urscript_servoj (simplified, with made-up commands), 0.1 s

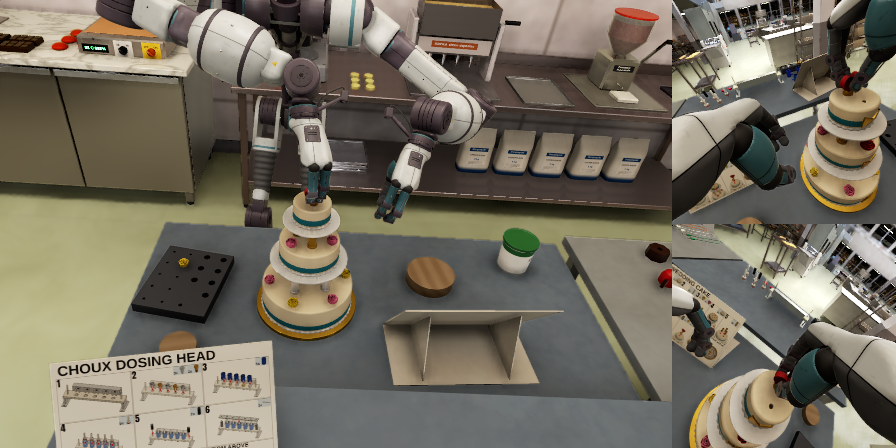R joints 126 15 -108 98 65 -63 79, 735 157 377, 0 0 -100, 97 24 0, 6, tips 21 42 153, 30 69 154, 6 69 154. L joints 42 58 -14 117 60 -69 40, 667 323 308, 2 -35 -94, -100 -2 -1, 38, tips 21 -29 153, 30 -88 154, 6 -87 154. Torso joints 493. Base. Camera 1684 205 1021, -79 1 -61, -5 100 8
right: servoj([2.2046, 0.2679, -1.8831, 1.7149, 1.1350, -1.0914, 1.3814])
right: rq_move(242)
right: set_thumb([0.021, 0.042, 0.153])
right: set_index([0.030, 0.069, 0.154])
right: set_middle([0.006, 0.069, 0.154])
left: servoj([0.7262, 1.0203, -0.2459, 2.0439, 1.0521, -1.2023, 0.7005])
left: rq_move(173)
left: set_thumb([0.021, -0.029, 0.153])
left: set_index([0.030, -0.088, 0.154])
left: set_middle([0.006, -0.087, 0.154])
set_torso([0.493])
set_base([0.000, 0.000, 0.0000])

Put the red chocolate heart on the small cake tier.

right: servoj([2.2030, 0.2687, -1.8842, 1.7169, 1.1330, -1.0927, 1.3831])
right: rq_move(241)
right: set_thumb([0.021, 0.042, 0.152])
right: set_index([0.029, 0.069, 0.154])
left: servoj([0.7273, 1.0211, -0.2450, 2.0453, 1.0526, -1.2033, 0.7013])
left: rq_move(174)
set_base([0.000, 0.000, 0.0001])
